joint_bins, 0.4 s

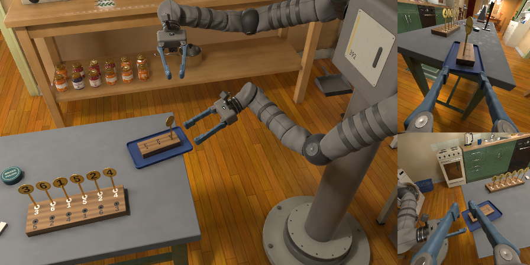R joints 58 35 -34 67 -99 100 83, 653 -170 1054, 8 91 -42, 100 -8 0, 25. L joints 37 -9 -73 72 -4 -106 -60, 610 -100 842, 91 24 -34, 26 -97 0, 76. Camera 740 779 1693, -12 -71 -69, -98 18 -2

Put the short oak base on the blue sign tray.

128 128 128 128 128 128 128 51 138 130 128 116 131 143 124 156
